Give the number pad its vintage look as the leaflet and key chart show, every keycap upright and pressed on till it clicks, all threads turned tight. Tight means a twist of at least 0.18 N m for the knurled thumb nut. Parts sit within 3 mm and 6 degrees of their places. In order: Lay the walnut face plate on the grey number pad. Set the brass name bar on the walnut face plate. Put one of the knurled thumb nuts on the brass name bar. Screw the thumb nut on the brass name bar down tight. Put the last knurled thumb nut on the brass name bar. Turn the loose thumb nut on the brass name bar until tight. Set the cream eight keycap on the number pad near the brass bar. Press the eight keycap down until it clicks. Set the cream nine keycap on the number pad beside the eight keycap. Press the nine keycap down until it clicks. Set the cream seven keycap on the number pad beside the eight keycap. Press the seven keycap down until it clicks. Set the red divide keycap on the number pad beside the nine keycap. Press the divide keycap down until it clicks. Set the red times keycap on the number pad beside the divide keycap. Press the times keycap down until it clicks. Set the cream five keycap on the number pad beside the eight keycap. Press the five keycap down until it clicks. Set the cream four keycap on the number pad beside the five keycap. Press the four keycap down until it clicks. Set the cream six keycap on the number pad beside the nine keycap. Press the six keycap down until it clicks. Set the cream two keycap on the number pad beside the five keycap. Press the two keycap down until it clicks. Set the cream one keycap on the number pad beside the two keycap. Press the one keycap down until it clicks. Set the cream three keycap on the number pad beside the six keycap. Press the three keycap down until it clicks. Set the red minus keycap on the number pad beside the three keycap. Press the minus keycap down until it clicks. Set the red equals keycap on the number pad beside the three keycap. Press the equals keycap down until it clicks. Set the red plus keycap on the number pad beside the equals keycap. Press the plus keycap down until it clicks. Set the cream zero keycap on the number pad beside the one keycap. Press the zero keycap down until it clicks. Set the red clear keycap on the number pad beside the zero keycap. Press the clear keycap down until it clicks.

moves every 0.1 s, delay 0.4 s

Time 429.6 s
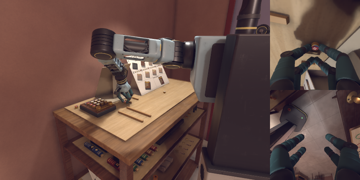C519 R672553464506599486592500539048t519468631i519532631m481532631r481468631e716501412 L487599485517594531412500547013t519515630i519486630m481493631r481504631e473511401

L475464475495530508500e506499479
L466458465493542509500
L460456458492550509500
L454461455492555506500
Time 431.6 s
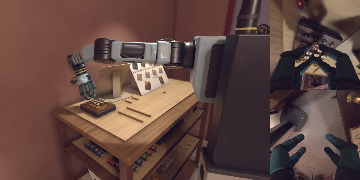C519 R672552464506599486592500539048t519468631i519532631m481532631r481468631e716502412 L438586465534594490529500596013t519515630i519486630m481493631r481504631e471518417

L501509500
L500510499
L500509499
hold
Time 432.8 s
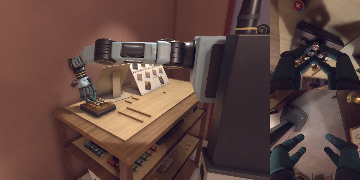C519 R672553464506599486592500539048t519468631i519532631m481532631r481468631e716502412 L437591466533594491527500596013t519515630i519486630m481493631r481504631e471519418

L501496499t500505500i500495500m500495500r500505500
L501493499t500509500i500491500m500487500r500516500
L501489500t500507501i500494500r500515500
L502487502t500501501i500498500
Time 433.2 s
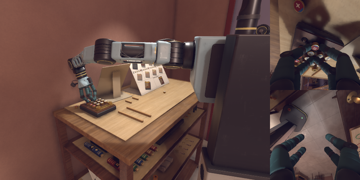C519 R672553464506599486592500539048t519468631i519532631m481532631r481468631e716502412 L437591466533594491527500596016t519516630i519484631m481492631r481505631e471519418

L503488508
L504492513
L504496515
L504499512
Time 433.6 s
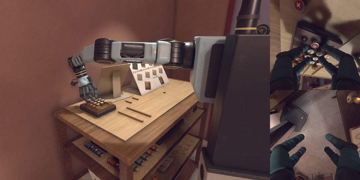C519 R672553464506599486592500539048t519468631i519532631m481532631r481468631e716502412 L438588466533594491527500596031t519525631i519477631m481481631r481518632e471519417

L503501507
L502504502
L503513499
L504521498
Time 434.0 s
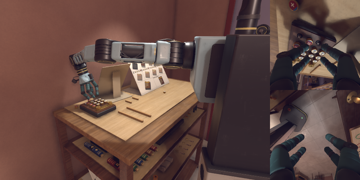C519 R672553464506599486592500539048t519468631i519532631m481532631r481468631e716502412 L439586470533594491527500596028t519522631i519478631m481478631r481522631e471519419

L504520499
L503516500i500498503
L501498503i500496505
L500482504i500494507
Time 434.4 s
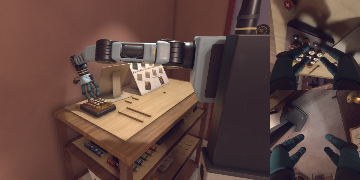C519 R672552464506599486592500539048t519468631i519532631m481532631r481468631e716502412 L439588471533594491527500596026t519522631i519479630m481478631r481522631e471519421

L499479503i500494506
hold
Li500500499
Li500502498
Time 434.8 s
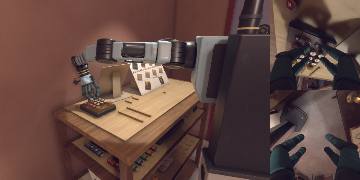C519 R672553464506599486592500539048t519468631i519532631m481532631r481468631e716502412 L439588471531595490527501596026t519522631i519480629m481478631r481522631e471519421

hold
hold
hold
L499495496498491502500t500505500i500495500m500494500r500506500
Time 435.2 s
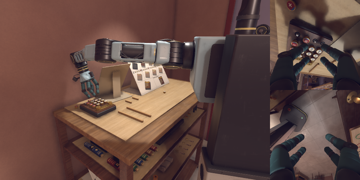C519 R672552464506599486592500539048t519468631i519532631m481532631r481468631e716502412 L439584472533594491527500596029t519522631i519476633m481478631r481522631e471519420

L498490491496481505500t500507500i500493500m500493500r500507500e499497484
L494487485493467509500i500494500e498495477
L492488482491457512500
L489491480490448513500
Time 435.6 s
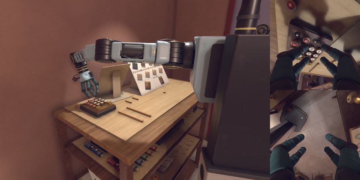C519 R671552464506599486592500539048t519468631i519532631m481532631r481468631e716502412 L439584472533594491527500596028t519522631i519478631m481478631r481522631e471519420

L488493480491444513500
L487495482492441513500
L486496483494440513500e504489476
L485498487496440512500e504492480
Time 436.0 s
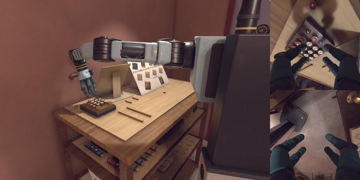C519 R672552464506599486592500539048t519468631i519532631m481532631r481468631e716502412 L437581468528596494497507600040t519528631i519472631m481472631r481528631e471517414

L484501492498439511500
L480507503501439510500
L477514514503439510500
L473522526505439510500
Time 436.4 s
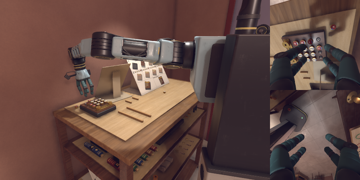C519 R672553464506599486592500539048t519468631i519532631m481532631r481468631e716502412 L431579462514599499430510570041t519529631i519471631m481471631r481529631e472512405

L470526531507439509500
L472523523509440509500e497510521
L476516509512441509500
L482509495513444509500
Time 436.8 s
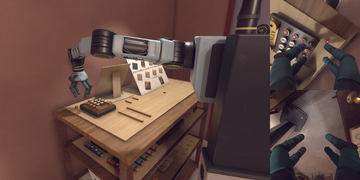C519 R672552464506599486592500539048t519468631i519532631m481532631r481468631e716502412 L424582464501600505400500509041t519529631i519471631m481471631r481529631e472511403

L486505486514448508500
L490504485513458506500
L493505488510469504500
L497504493507482502500
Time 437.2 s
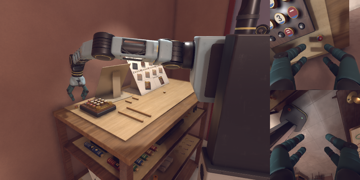C519 R671553465506599486592500539048t519468631i519532631m481532631r481468631e716502412 L415589471486599510417494444041t519529631i519471631m481471631r481529631e471513410

hold
hold
hold
hold
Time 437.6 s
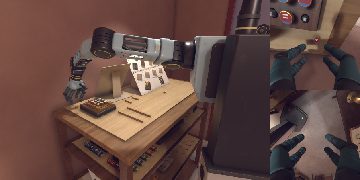C519 R672552464506599486592500539048t519468631i519532631m481532631r481468631e716502412 L411591467475596513448498414041t519529631i519471631m481471631r481529631e472510406

hold
L500508498499502500500t500495500i500505500m500505500r500494500
L500516497499504500500
L500521497t500494500i500505500m500505500e498509505
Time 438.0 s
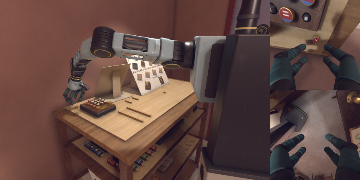C519 R672553464506599486592500539048t519468631i519532631m481532631r481468631e716502412 L411591467473595514455501411041t519529631i519471631m481471631r481529631e472509405

L500519498500503500500t500494500i500505500m500505500r500494500e498510504
L500513498t500494500i500505500m500505500r500494500
L501507499t500494500i500505500m500505500r500494500
Lt500494500i500505500m500505500r500494500
